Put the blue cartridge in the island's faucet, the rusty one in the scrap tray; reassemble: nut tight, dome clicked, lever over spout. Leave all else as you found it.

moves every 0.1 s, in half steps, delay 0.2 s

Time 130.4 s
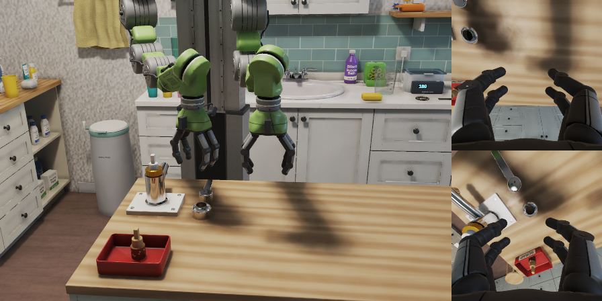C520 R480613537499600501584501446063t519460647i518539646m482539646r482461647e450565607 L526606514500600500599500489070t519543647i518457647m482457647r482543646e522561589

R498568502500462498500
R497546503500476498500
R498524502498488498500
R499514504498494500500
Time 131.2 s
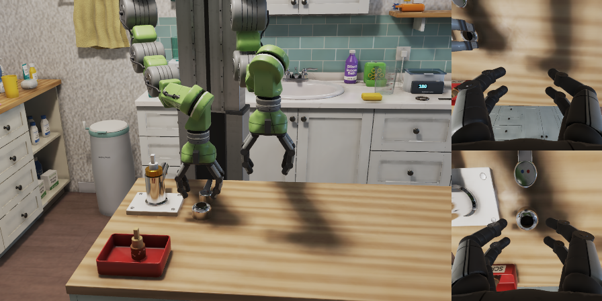C520 R482633537500600500599500489063t519460647i518539646m482539646r482461647e451571608 L526606514500600500599500489070t519543647i518457647m482457647r482543646e522561589

hold
R496500501
hold
R498500502
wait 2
R501522504e498518500
R501544506500498498500e498524502
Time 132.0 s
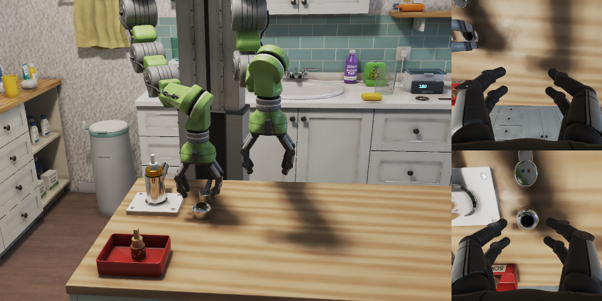C520 R481633537500600500599500489063t519460647i518539646m482539646r482461647e451571608 L526606514500600501599500489070t519543647i518457647m482457647r482543646e522561589

R502556508
R502552508t500503500i500497500m500497500r500503500
R502550508t500509500i500492500m500492500r500508500
R501540504t500512500i500488500m500488500r500512500
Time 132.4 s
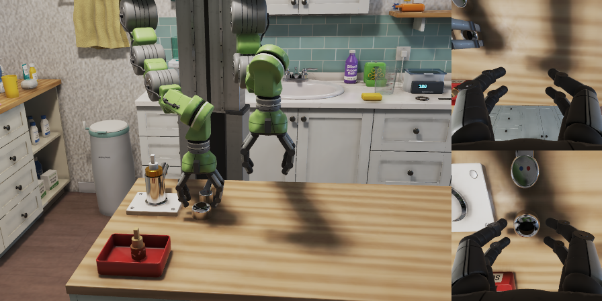C520 R482643537500600500599500490062t519461647i518539647m482539646r482461647e451576608 L526606514500600500599500489070t519543647i518457647m482457647r482543646e522562589

R498522502t500506499i500492499m500492499r500508499
Rt500522493i500468489m500468489r500532489
Rt500503500i500497500m500501500r500501500
Rt500515496i500479494m500478494r500524493
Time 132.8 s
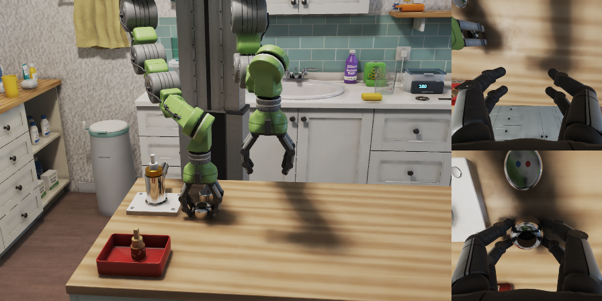C520 R482649538500600500599500490038t519472646i518527645m482528645r482471646e451577608 L526606514500600501599500489070t519543647i518457647m482457647r482543646e522562589

Rt499533486i500456478m500455477r500548475
Rt499544474i500443459m500441458r500559457
R500498502t499538479i500448466m500447466r500554465
R500480502t498529485i500457475m500453474r500548473
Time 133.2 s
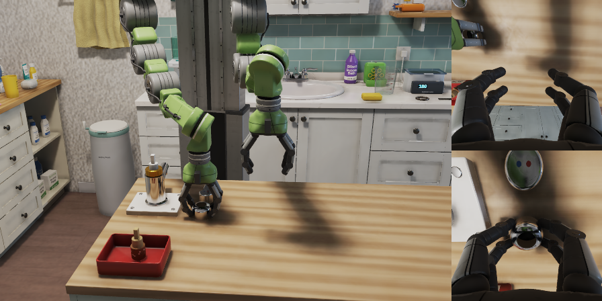C520 R482649538500600500599500490030t520478645i518524645m482527645r482472646e451577608 L526606514500600500599500489070t519543647i518457647m482457647r482543646e522562589

R498456502t498515493i500470485m500459481r500544480
R498430502t499494504i500491496m500468487r500541485
R498412502t500488507i500500501m500478493r500531491
R498402502t500483508i500509504m500488497r500521495
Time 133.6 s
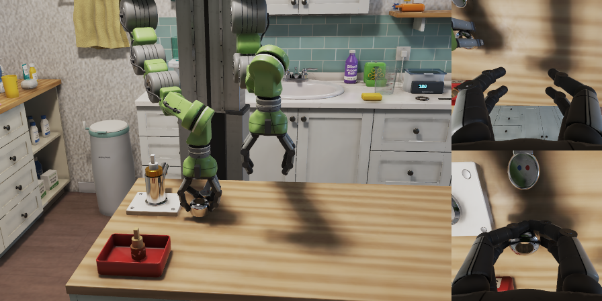C520 R482642538500600500599499490000t519497637i518508640m482527646r482465647e451576609 L526606514500600501599500489070t519543647i518457647m482457647r482543646e522562589

R498400502t499482507i500512504m500491498r500518496
R497398503i500512504m500492499r500515498
R491400506t499493501i500509502m500493499r500512498
R472414514t500495502i500508503m500495500r500508500
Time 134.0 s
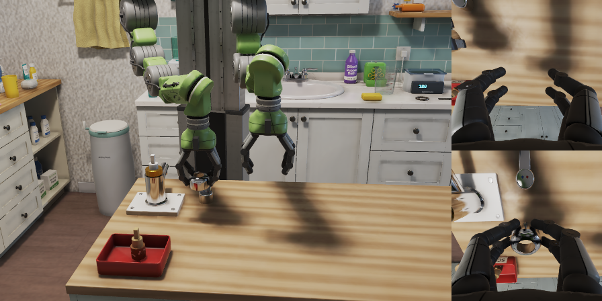C520 R482619538501600499599499490024t518478645i518518644m482531647r482466647e451569608 L526606514500600501599500489070t519543647i518457647m482457647r482543646e522562589

R452430523m500494499r500509499
R429456532i500504501m500492499r500510499
R412480538m500491499r500511498
R405496544m500489499r500512498
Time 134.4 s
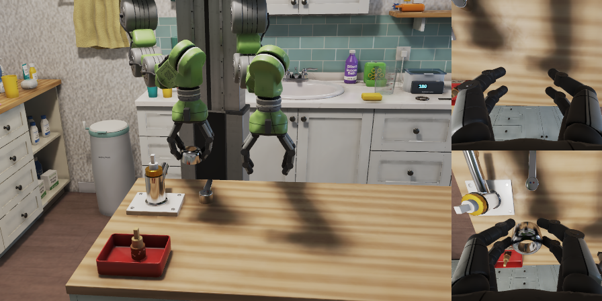C520 R473604542501600499599499490036t518473647i518526647m482532647r482467648e446563612 L526606514500600501599500489070t519543647i518457647m482457647r482543646e522562589

R407502543m500488498r500513498
R418504537m500487497r500514497
R431506532m500486497r500515497
R453512521m500485497r500516497
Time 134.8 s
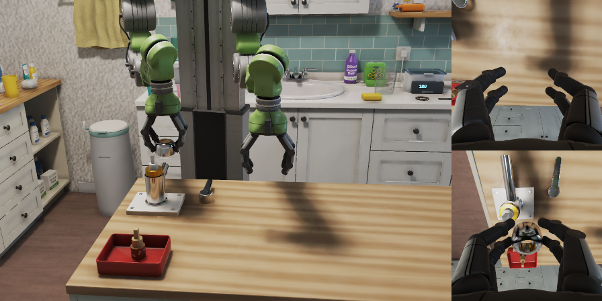C520 R456603549501600499599499490037t518473647i518527646m482533648r482468648e438565619 L526606514500600501599500489070t519543647i518457647m482457647r482543646e522562589

R474516512m500484496r500517496
R489512507m500483496r500518496
R497508505m500482496r500519496
Rm500481495r500520495
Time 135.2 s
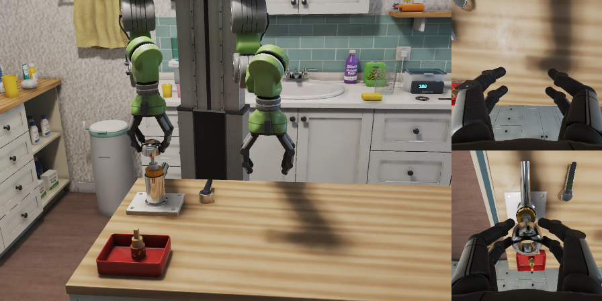C520 R448605552501600499599499490037t518473647i518527646m482532647r482468647e434567624 L526606514500600501599500489070t519543647i518457647m482457647r482543646e522562589

R498502502m500480495r500521495
Rm500479494r500522494
Rm500478494r500523494
R501504504t500504499i500497500m500489497r500512497
R500510510496500499500t500506500i500495500m500496499r500505499
R500518516491500496500m500498499r500503499
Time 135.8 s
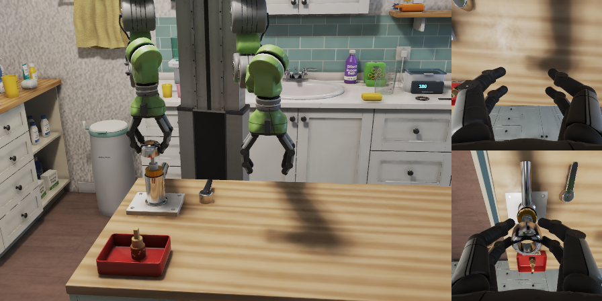C520 R448605552500600500599500490037t518473647i518527646m482532647r482468647e433568625 L526606514500600500599500489070t519543647i518457647m482457647r482543646e522562589

R500522518487500497500t500501500i500499500m500497499r500504499
R500524516489500498500t500511496i500483494m500478494r500523494
R501530512494500499500t500527485i500461478m500454479r500546478
R501538506498500498500t500540472i500448457m500438457r500562456
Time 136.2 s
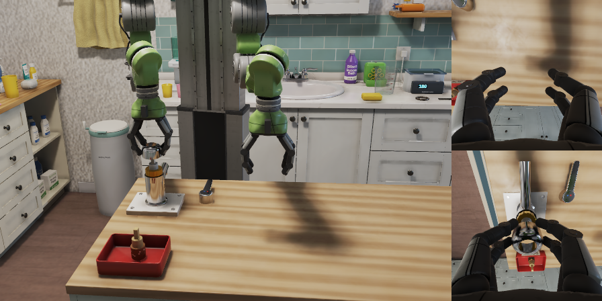C520 R448609555502600493599497490027t518479647i518522646m482533647r482468647e432575631 L526606514500600501599500489070t519543647i518457647m482457647r482543646e522562589

R500544502t500532476i500454460m500438455r500564453
R498542500t499518489i500466475m500443465r500560462
R498536502t499512494i500473483m500449473r500554471
R500532502t499510495i500475485m500452476r500551474
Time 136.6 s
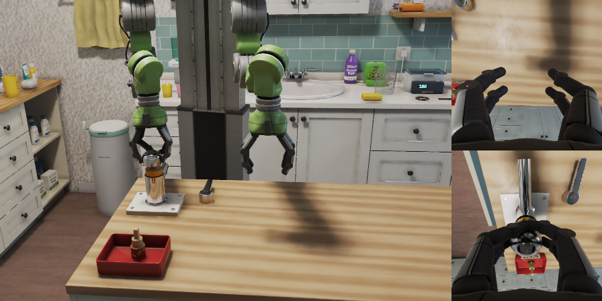C520 R448617556503600492599496490000t519497637i518506639m482530646r482468646e432580633 L526606514500600501599500489070t519543647i518457647m482457647r482543646e522562589

R501534504t500512493i500473482m500450473r500553471
R498546502t500516490i500470479m500447469r500557467
R498554502t500519487i500467474m500443464r500560461
R498544500t499520486i500465471m500442462r500561460
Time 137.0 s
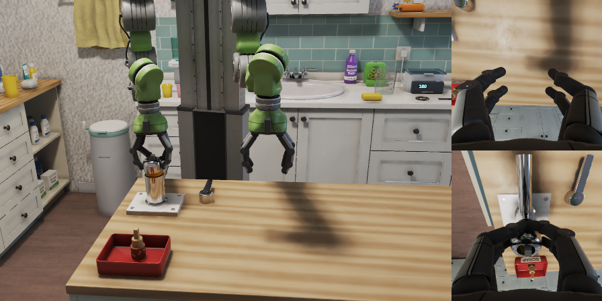C520 R448621556503599490599496490000t519496639i518505640m482530645r482468646e432583633 L526606515500600500599500489070t519543647i518457647m482457647r482543646e522562589

R496532501t499516489i500469476m500444467r500558465
R496528501t499515491i500471478m500446470r500556468
R496516501t499514491i500471479m500447471r500556469
R496506501i500472479r500555469
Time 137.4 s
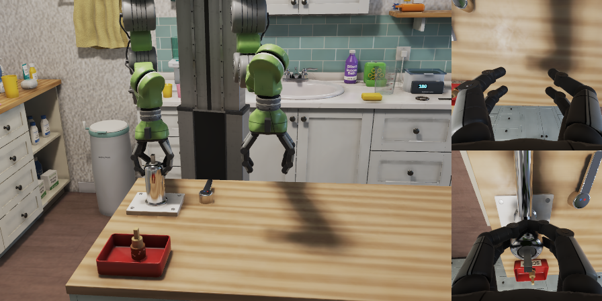C520 R448625556503599489599496490000t519497638i518504640m482530645r482468646e432585634 L526606515500600500599500489070t519543647i518457647m482457647r482543646e522562589

R496496501t499513492i500473480m500448472r500554471
R498488500m500449473
R498486498t499512493i500474481m500449474r500553473
Rt500510494i500475482m500451476r500551475
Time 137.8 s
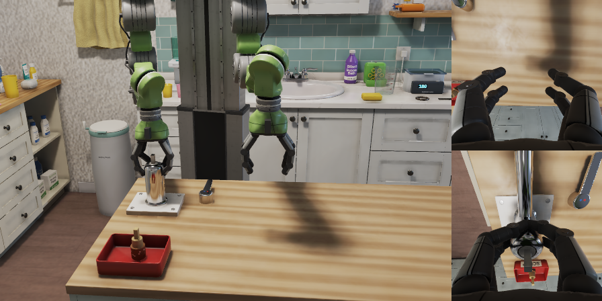C520 R448625556503600490599496490000t519497638i518504641m482530645r482468646e432585635 L526606514500600501599500489070t519543647i518457647m482457647r482543646e522562589

Rt500509494i500477483m500453477r500549476
Rt499507496i500479485m500455479r500546478e497460505
Rt499506497i500481487m500457481r500544480
Rt499504498i500482488m500459483r500543482
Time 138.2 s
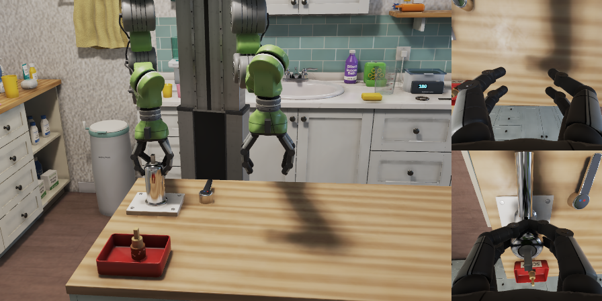C520 R448625556503600491599496490000t519497638i518505641m482531646r482468646e432584634 L526606514500600500599500489070t519543647i518457647m482457647r482543646e522562589

Ri500483488r500542482
Rt500497501i500492494m500467489r500534488
Rt500484506i500510502m500484497r500517497
Rt499475508i500523505m500497500r500504500
Rt499475507i500526505m500498500r500502500
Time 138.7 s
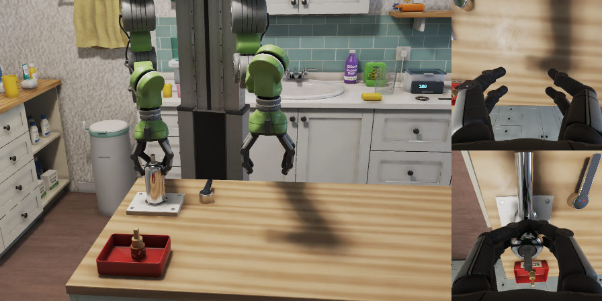C520 R448624556503600492599496490000t519493640i518505642m482532646r482468647e432583634 L526606514500600501599500489070t519543647i518457647m482457647r482543646e522562589

Rt500484503i500525504r500503500
Rt500495500i500511501m500495499r500504499
Ri500502500r500505499e498476509
R499498504t500502500m500494499
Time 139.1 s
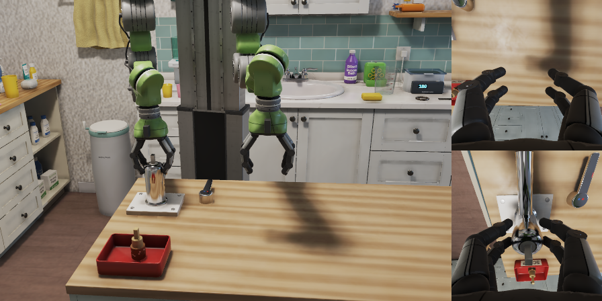C520 R448623555503600491599496490048t518468647i518532647m482533647r482467647e432582634 L526606514500600501599500489070t519543647i518457647m482457647r482543646e522562589

R498480502507500503500t500501500i500497500r500506499
R500458502513500503500m500493499
R500434500513500503500m500492499r500506499
R500422502509502502500m500492499r500506499
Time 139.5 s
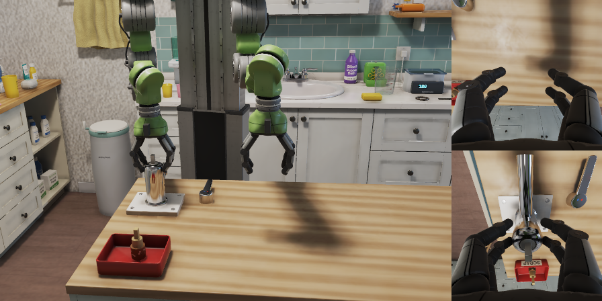C520 R448619556501600496599498490044t518470647i518530647m482533647r482468647e432578631 L526606514500600500599500489070t519543647i518457647m482457647r482543646e522562589

R509430504m500499500r500501500
R522448505t500498500i500502500m500504500r500496500
R549476508m500505500
R574498510
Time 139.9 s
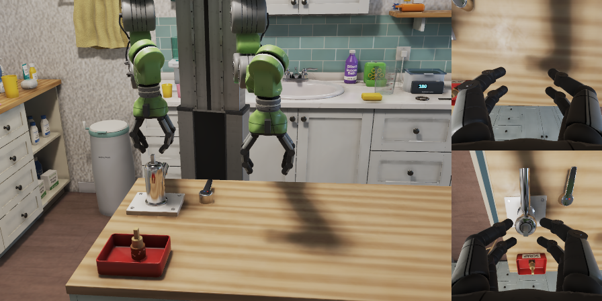C520 R450604556501600500599499489044t518470647i518530647m482527646r482472646e434568627 L526606514500600500599500489070t519543647i518457647m482457647r482543646e522562589

R591510512500502502500
R599514513500502500500
R600524515500502498500
R589538515500502498500
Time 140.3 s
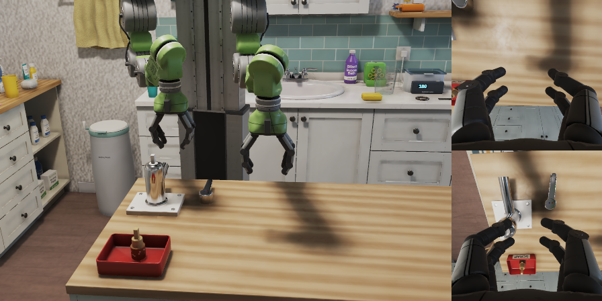C520 R468605558499600500599501488047t518468647i518531647m482531646r482469646e441568625 L526606514500600500599500489070t519543647i518457647m482457647r482543646e522562589

R566564512500502498500
R543584507500502498500
R519592504
R505588503
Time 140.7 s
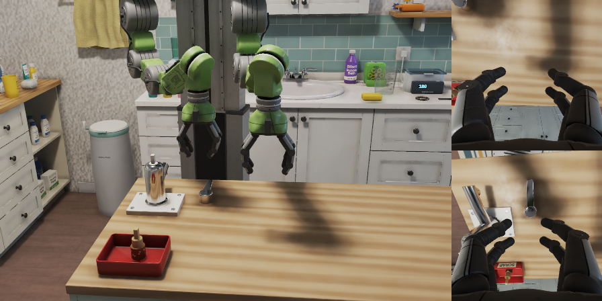C520 R482615560500600501599500487047t518468647i518532647m482531646r482469646e447574624 L526606514500600500599500489070t519543647i518457647m482457647r482543646e522562589

R498570502
R498548502
R498526502
hold
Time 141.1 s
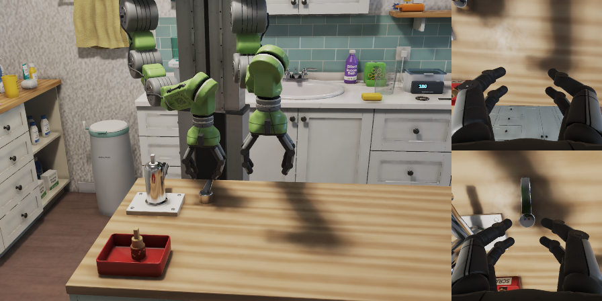C520 R484632560500600501599500486047t518468647i518532647m482531646r482469646e447585626 L526606514500600500599500489070t519543647i518457647m482457647r482543646e522562589

R498504502
hold
R498502502500502500500
hold
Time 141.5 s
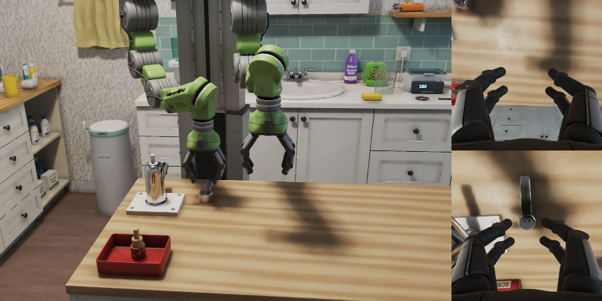C520 R484633560500600500599500486047t518468647i518532647m482531646r482469646e447586626 L526606514500600500599500489070t519543647i518457647m482457647r482543646e522562589

hold
R498520502
R500542502500498500500
R500556500
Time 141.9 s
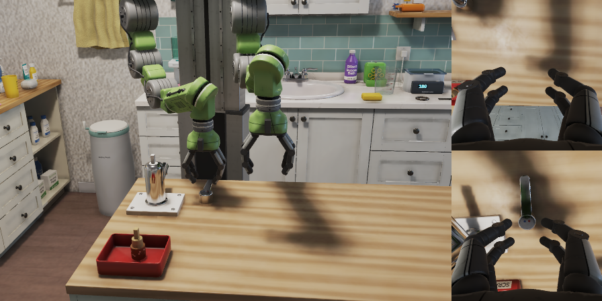C520 R484633560500600500599500485047t518468647i518532647m482531646r482469646e447586626 L526606514500600501599500489070t519543647i518457647m482457647r482543646e522562589

R500556500498498500500t500503500i500497500m500498500r500502500
R498550502t500508500i500491500m500492500r500508500
R498538502t500512500i500488500m500489500r500511500
R500520502t500512500i500488500m500489500r500511500
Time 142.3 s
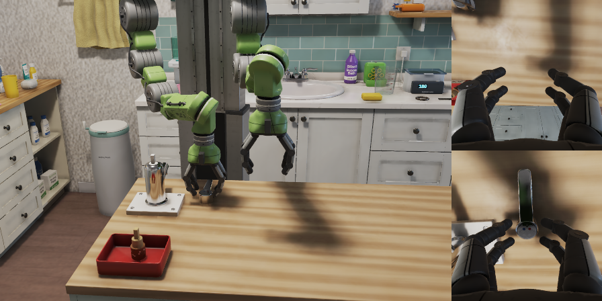C520 R484645560500600500599500487044t518470647i518530647m482530646r482470646e447589626 L526606514500600500599500489070t519543647i518457647m482457647r482543646e522562589

Rt500506498i500491497m500492498r500508498
Rt500520491i500471486m500471487r500528487
Rt500532482i500456472m500457473r500543474
R498500502t500533481i500455470m500455470r500545470
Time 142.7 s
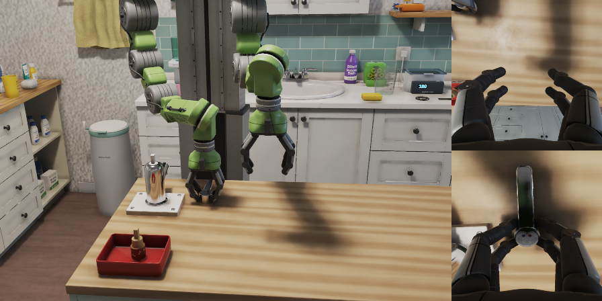C520 R484648560500600500599500487021t519481646i518518645m482519645r482481645e447590627 L526606514500600500599500489070t519543647i518457647m482457647r482543646e522562589

Ri500457471m500457471r500544471
R498496502t498529483
R498480502
R498458502
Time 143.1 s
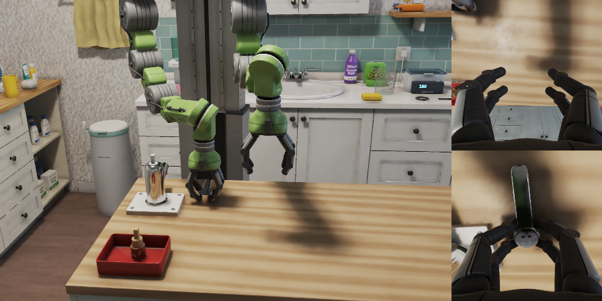C520 R484648560500600500599500487016t520485644i518517645m482517645r482482645e447591627 L526606514500600501599500489070t519543647i518457647m482457647r482543646e522562589

R500430502
R500410502t498530482i500454468m500455468r500546468
R500402502t498534478i500450461m500450461r500550461
R498400502t498537473i500447454m500447454r500553454
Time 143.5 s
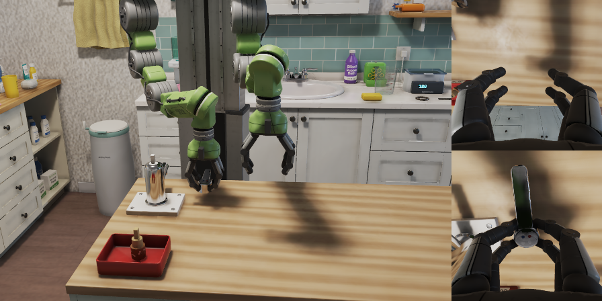C520 R484635560500600499599500487016t520485644i518517645m482517645r482482645e447587626 L526606514500600501599500489070t519543647i518457647m482457647r482543646e522562589

R496400501t498539471i500446451m500446451r500555451
R492400500
R472412496t498538472m500446450
R449430493502498500500
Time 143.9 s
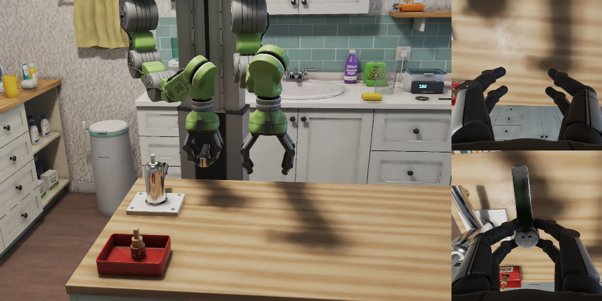C520 R483613559500600499599500487015t520486643i518517645m482517645r482482644e448576624 L526606514500600501599500489070t519543647i518457647m482457647r482543646e522562589

R426456488
R409478486500498502500
R400494483500498502500
R402500485
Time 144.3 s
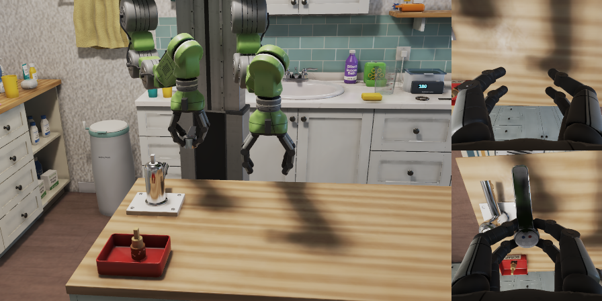C520 R469603557500600500599500488015t520486643i518517645m482517645r482482644e442568624 L526606514500600501599500489070t519543647i518457647m482457647r482543646e522562589

R415502486500498502500t497537473i501446451m501446450r501555451
R432502489
R454508494500498502500
R475514497
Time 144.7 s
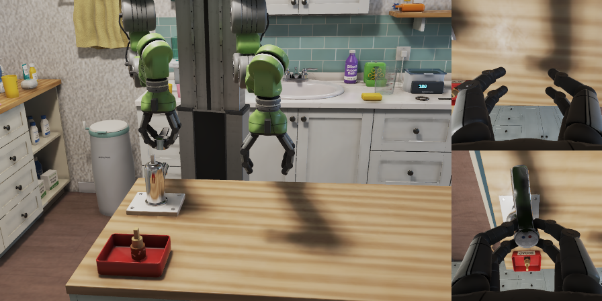C520 R451603553500600500599500490015t520486643i518517645m482517645r482482644e435567624 L526606514500600500599500489070t519543647i518457647m482457647r482543646e522562589

R490512500
R496506501
hold
hold
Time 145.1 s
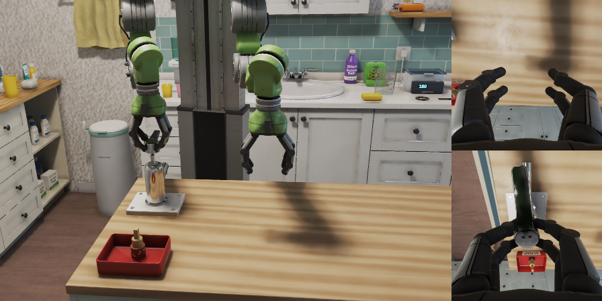C520 R448605552499600500600501490015t520486643i518517645m482517645r482482644e434569624 L526606514500600500599500489070t519543647i518457647m482457647r482543646e522562589

Ri501446451m501446450r501554451
Rt497537474i501446451m501446449r501554451
Ri501446451m501446449r501554451
Ri501446451m501446449r501554452
R498504502498504498500i501446451m501446449r501554452
R499508504497510497500i501446451m501446449r501554452
R499512504497512497500i501446451m501446449r501554452
R499516504498508498500i501446451m501446449r501554452e497512507
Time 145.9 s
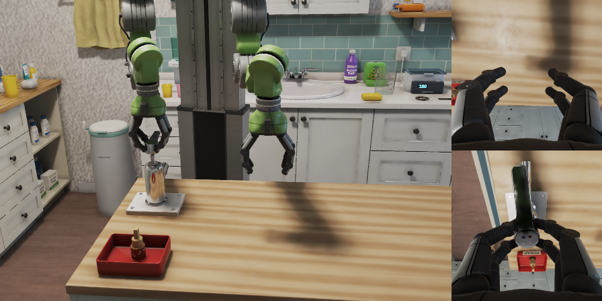C520 R448606553500600499599499487015t520486643i518517645m482517645r482482644e434570624 L526606514500600501599500489070t519543647i518457647m482457647r482543646e522562589

R498520502498504498500i501446451m501446449r501554452e498508509
R498522502i502446451m501446449r502554451e498508509
R498526502i502446451m501446449r502554451e499508506
R498534502i502446451m502446449r502554452e500510508
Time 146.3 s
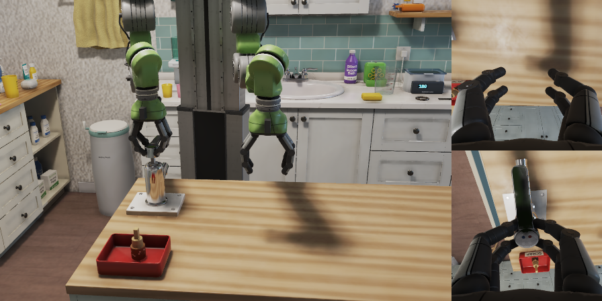C520 R448609553502600497598498483015t520486643i518517644m482517645r482482644e433572626 L526606514500600500599500489070t519543647i518457647m482457647r482543646e522562589

R498540502i502446451m502446449r502554452e499518506 Le500496500
R498544502i502446451m502446449r502554452
R498538502i502446451m502446449r502554452
Rt498538471m500446451
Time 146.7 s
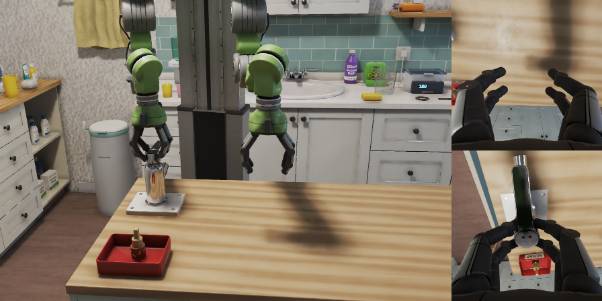C520 R448613553502600497598498483015t520486643i518517644m482517645r482482644e433575626 L526606514500600500599500489070t519543647i518457647m482457647r482543646e522562589

R498524502
R498510502
R498504502
R498502502
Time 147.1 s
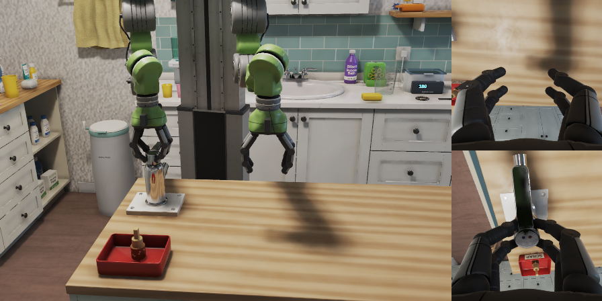C520 R448613553502600497598498483015t520486643i518517644m482517645r482482644e433575626 L526606514500600500599500489070t519543647i518457647m482457647r482543646e522562589

hold
hold
hold
hold
Rt498530481i500454467m500454467r500546468
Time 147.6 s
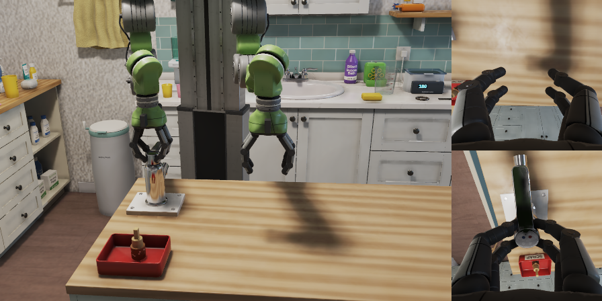C520 R448613553502600498598498483015t520486643i518517644m482517645r482482644e433574626 L526606514500600500599500489070t519543647i518457647m482457647r482543646e522561589

Rt499511495i500481493m500481493r500519493
Rt500499500i500500501m500500501r500500501
Rt500499500i500501500m500501500r500499500
Rt500499500i500501500m500501500r500499500
Rt499499499i500501499m500501499r500499499
Rt499494501i500505500m500506500r500494500
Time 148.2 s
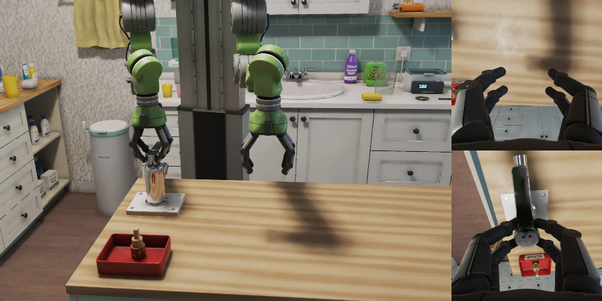C520 R448613553502600498598498483020t521484644i518520645m482520646r482480645e433574626 L526606514500600500599500489070t519543647i518457647m482457647r482543646e522561589

Rt499489502i500509501m500509500r500491501
Rt498487503i500510501m500510501r500491502
Rt499492502i500505501m500505501r500495502
R500496502t499496501i500503501m500503501r500497501
